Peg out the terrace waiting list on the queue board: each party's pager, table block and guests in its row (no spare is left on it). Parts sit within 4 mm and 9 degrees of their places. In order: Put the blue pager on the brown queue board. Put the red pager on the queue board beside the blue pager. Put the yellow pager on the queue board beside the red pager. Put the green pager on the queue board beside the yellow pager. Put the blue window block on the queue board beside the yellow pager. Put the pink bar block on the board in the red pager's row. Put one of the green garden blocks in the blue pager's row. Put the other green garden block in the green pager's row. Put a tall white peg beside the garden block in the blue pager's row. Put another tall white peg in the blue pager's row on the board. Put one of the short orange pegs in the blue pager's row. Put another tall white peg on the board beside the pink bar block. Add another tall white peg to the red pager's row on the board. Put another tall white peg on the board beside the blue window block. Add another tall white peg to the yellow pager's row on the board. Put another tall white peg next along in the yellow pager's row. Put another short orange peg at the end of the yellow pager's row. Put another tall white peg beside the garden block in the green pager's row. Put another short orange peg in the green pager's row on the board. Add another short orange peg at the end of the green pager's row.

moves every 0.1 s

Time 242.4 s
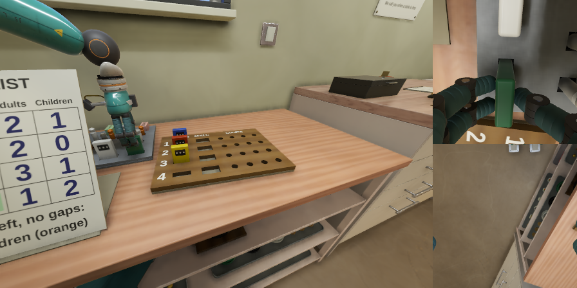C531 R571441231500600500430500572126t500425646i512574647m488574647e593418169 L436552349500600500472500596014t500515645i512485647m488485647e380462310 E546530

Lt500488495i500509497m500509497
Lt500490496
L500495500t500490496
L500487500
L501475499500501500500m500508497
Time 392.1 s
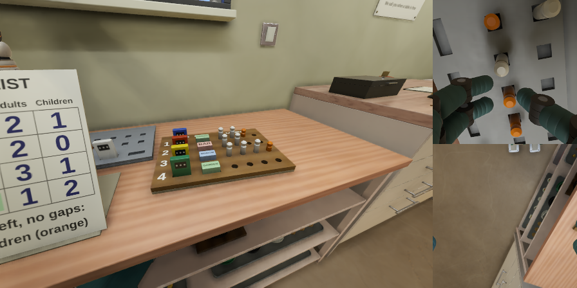C531 R571442231500600500430500572126t500425646i512574647m488574647e593418169 L369543348501600500495500600021t500520645i512481646m488482647e387429301 E546530

L485512499
L495506500500501501500
hold
hold
hold
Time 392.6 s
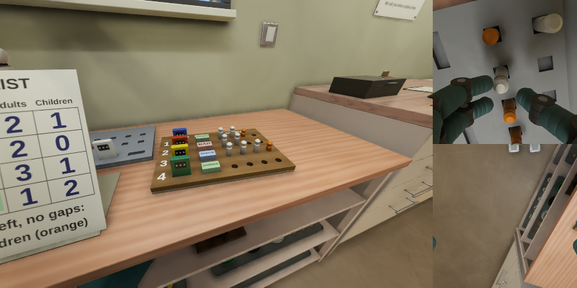C531 R571441231500600500430500572126t500425646i512574647m488574647e593418169 L367545348500600500496500600021t500520645i512481646m488482647e387432303 E546530

L500507499
L500515499
L500521500
L500522500
L500517500
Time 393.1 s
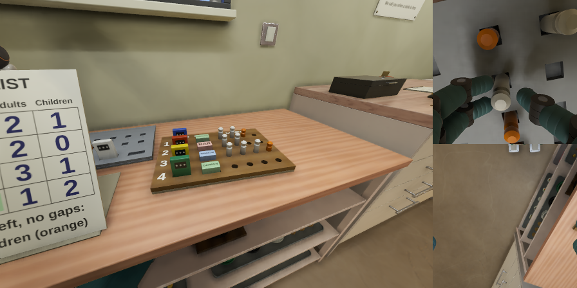C531 R571442231500600500430500572126t500425646i512574647m488574647e593418169 L367554348500600500496500600021t500520645i512481646m488482647e387437307 E546530

L500510500
L500505499
hold
L500500500
hold
Lt500496500i500503500m500505500
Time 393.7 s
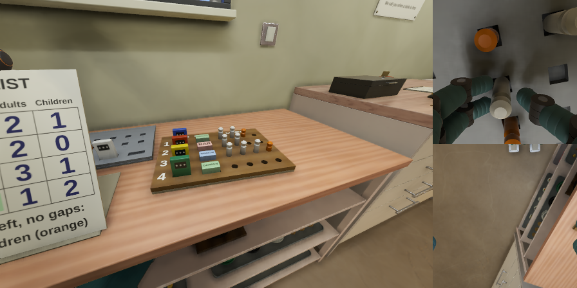C531 R571441231500600500430500572126t500425646i512574647m488574647e593418169 L367556348500600500496500600021t500520645i512481646m488482647e387439308 E546530

Lt500495500i500504500
Lt500495500m500505500
Lt500495500i500504500m500505500
Lt500496500i500504500
Lt500500499i500504501m500501500
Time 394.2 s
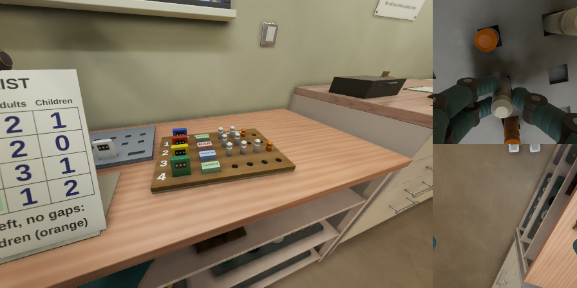C531 R571441231500600500430500572126t500425646i512574647m488574647e593418169 L367556348500600500496500600010t500514646i512487646m488487647e387439308 E546530

Lt500497499i500501500m500504499
Lt500492497i500503498m500507497
L500498500t500490497i500504498m500508497
L501490501t500492497i500504498
L503480503t500492497i500505498m500508497
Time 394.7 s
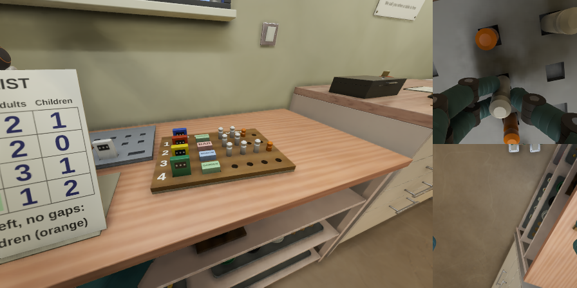C531 R571441231500600500430500572126t500425646i512574647m488574647e593418169 L367553348500600500496500600007t500512645i512487646m488488647e387437307 E546530

L513473512
L524470522500500499500
L533474528
L538481532
L542487533
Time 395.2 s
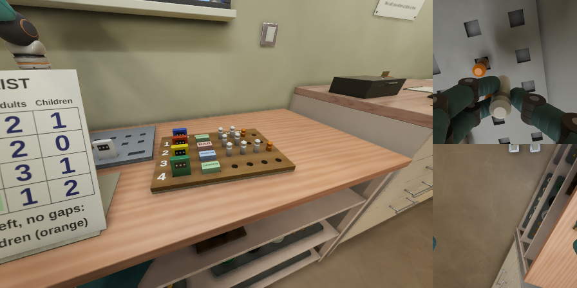C531 R571442231500600500430500572126t500425646i512574647m488574647e593418169 L383540362500600500496500600007t500512645i512488646m488488647e389433306 E546530

L544490532500501500500
L545493530
L547494528500501499500
L549496525
L550497523
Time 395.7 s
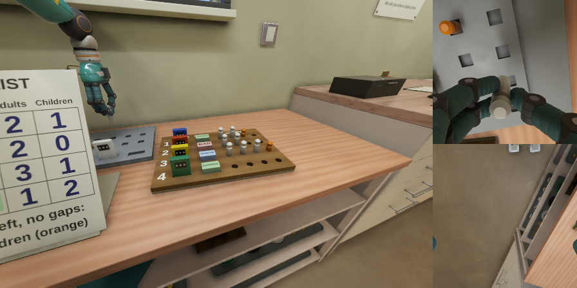C531 R571441231500600500430500572126t500425646i512574647m488574647e593418169 L408536377500600499498501600007t500512645i512488646m488488647e392440314 E546530

L552498519500501500500
L553499516
L554500511501501500500
L554500507501501499500
L555500501500501499500
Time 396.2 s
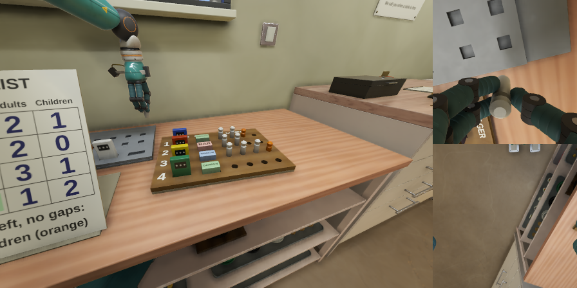C531 R571441231500600500430500572126t500425646i512574647m488574647e593418169 L437536383500600500500500600007t500512645i512488646m488488647e398453323 E546530

L554500497500501500500e521513516
L554500491500502500500e520511514
L554499486
L551500481
L550499477500501499500
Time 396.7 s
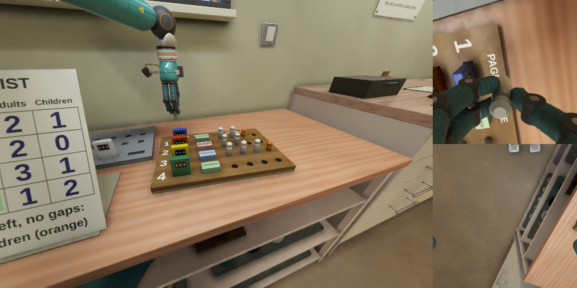C531 R571441231500600500430500572126t500425646i512574647m488574647e593418169 L466536376500600500501500600007t500512645i512488646m488488647e409460330 E546530

L548501473
L546502469499501500500
L543502467
L541503465500501500500
L539505462
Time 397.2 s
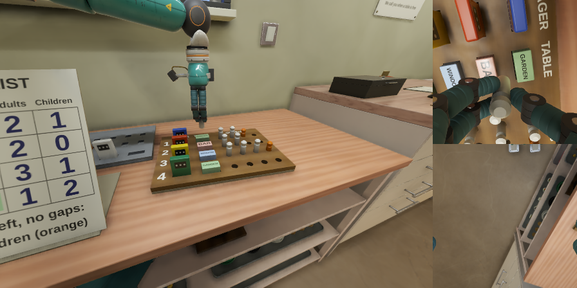C531 R571441231500600500430500572126t500425646i512574647m488574647e593418169 L490537359500600500503500600007t500512645i512488646m488488647e419465335 E546530

L538506460499501500500
L535509459499501500500e525510506
L533512459
L531516460500501499500
L527521463
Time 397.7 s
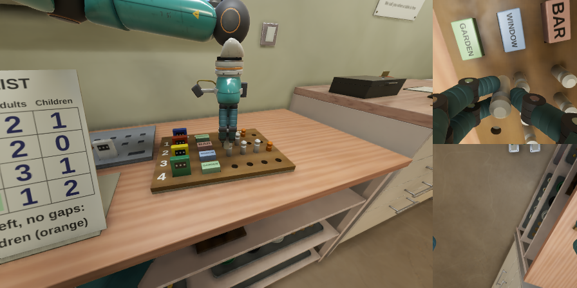C531 R571442231500600500430500572126t500425646i512574647m488574647e593418169 L506543339500600500505500600007t500512645i512488646m488488647e433473338 E546530

L517523474
L508521487
L503512496
L501504499
hold
hold
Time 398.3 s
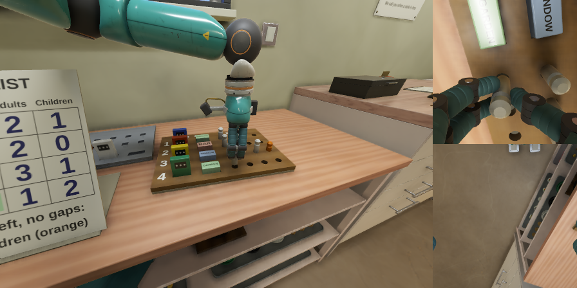C531 R571441231500600500430500572126t500425646i512574647m488574647e593418169 L511551331501600500505500600007t500512645i512488646m488488647e439479338 E546530

hold
L500501500
L501503500
L502505500
L501506500
L500506499
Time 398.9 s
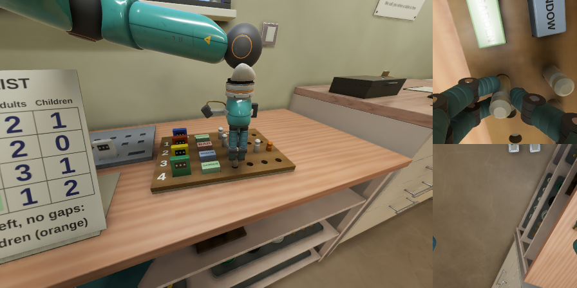C531 R571442231500600500430500572126t500425646i512574647m488574647e593418169 L512553332501600500505500600007t500512645i512488646m488488647e439480338 E546530

L500506499
L500505500
L500505500
L500505500t500493497m500509496
L500505500
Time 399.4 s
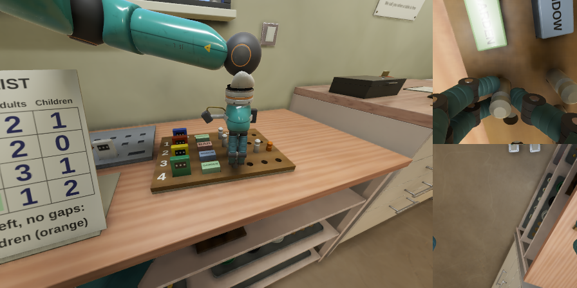C531 R571441231500600500430500572126t500425646i512574647m488574647e593418169 L512556331501600500505500600007t500512645i512488646m488488647e440481337 E546530

L500503500
hold
hold
Lt500496499i500502500m500504499
Lt500499500i500500501m500500501
Lt500502500i500498500m500499500
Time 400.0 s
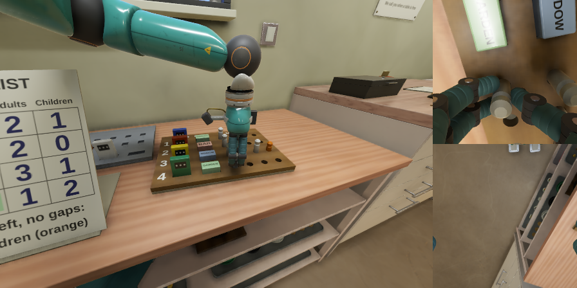C531 R571442231500600500430500572126t500425646i512574647m488574647e593418169 L512557331501600500505500600008t500513646i512487646m488488647e440482337 E546530

Lt500503500i500497500m500498500
Lt500504499i500496499m500496499
Lt500505500i500495500m500494500
hold
Li500498501m500497500
